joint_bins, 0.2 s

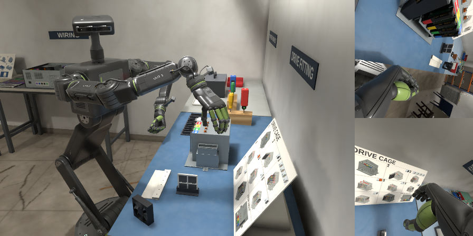R joints 94 12 -66 45 48 -82 42, 711 -155 305, 1 -1 -100, 97 -24 1, 64, tips 15 7 124, 21 87 126, 3 86 125, -13 87 121, -27 89 109. L joints 47 81 -100 138 -146 2 -29, 257 94 112, -1 -100 4, -53 4 85, 0, tips 15 -44 124, 21 -54 126, 4 -51 125, -13 -51 121, -28 -53 109. Torso joints 420. Base. Camera 1046 -959 676, -48 80 -37, 86 51 -3

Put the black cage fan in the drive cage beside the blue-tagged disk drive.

128 127 128 127 128 128 128 171 128 128 128 128 128 128 128 128 128 128 128 128 128 128 128 129 128 127 128 128 128 128 0 128 128 128 128 128 128 128 128 128 128 128 128 128 128 128 128 128 106 122
